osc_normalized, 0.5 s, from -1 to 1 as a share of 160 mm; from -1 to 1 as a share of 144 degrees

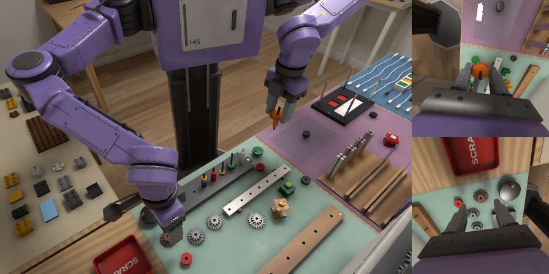R 559 -256 869, 1 0 -100, -95 -32 -1, 60. L 386 97 965, 0 0 -100, 95 33 0, 42. Base. Camera 829 -254 1404, -67 22 -71, 31 95 0

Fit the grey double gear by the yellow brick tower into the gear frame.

[0.083, 0.698, 0.044, -0.001, 0.000, -0.130, -0.29, 0.000, 0.000, 0.000, 0.000, 0.000, 0.000, 0.31, 0.000, 0.000, 0.000]
